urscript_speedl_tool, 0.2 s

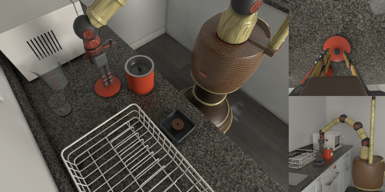R -213 683 547, 1 100 1, -60 0 80, 48. Base. Camera 1666, -4 84 54, 100 4 0

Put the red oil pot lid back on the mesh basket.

speedl(in_tool([-0.001, -0.001, 0.062, 0.00, 0.00, 0.00]), a=5)
rq_move(163)
set_base([0.000, 0.000, 0.00])
